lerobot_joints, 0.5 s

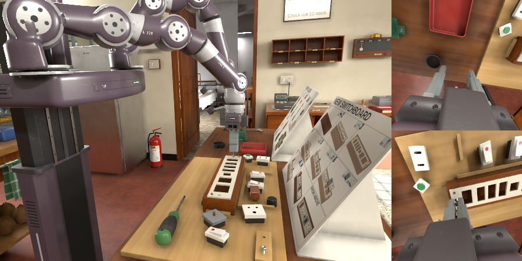R joints -45 91 -10 50 -6 54 48, 454 173 88, 0 -11 -99, -1 -99 11, 8. L joints 28 41 28 95 -1 16 -27, 392 365 142, 0 0 -100, -1 -100 0, 47. Torso joints 868. Base. Camera 551 -662 363, -26 93 -24, 96 26 -3
{"right_j1.pos": -44.5, "right_j2.pos": 90.6, "right_j3.pos": -9.9, "right_j4.pos": 49.8, "right_j5.pos": -5.8, "right_j6.pos": 54.1, "right_j7.pos": 48.4, "right_grip.pos": 8, "left_j1.pos": 27.8, "left_j2.pos": 40.6, "left_j3.pos": 28.1, "left_j4.pos": 94.9, "left_j5.pos": -0.7, "left_j6.pos": 16.2, "left_j7.pos": -27.4, "left_grip.pos": 50, "t1.pos": 867.6, "forward.pos": 0.0, "left.pos": 0.0, "turn_left.pos": 0.0}

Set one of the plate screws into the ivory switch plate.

{"right_j1.pos": -43.7, "right_j2.pos": 88.3, "right_j3.pos": -8.5, "right_j4.pos": 53.8, "right_j5.pos": -3.1, "right_j6.pos": 48.4, "right_j7.pos": 46.2, "right_grip.pos": 0, "left_j1.pos": 27.7, "left_j2.pos": 40.6, "left_j3.pos": 28.1, "left_j4.pos": 94.9, "left_j5.pos": -0.7, "left_j6.pos": 16.2, "left_j7.pos": -27.4, "left_grip.pos": 50, "t1.pos": 867.6, "forward.pos": -0.1, "left.pos": 0.1, "turn_left.pos": 0.0}
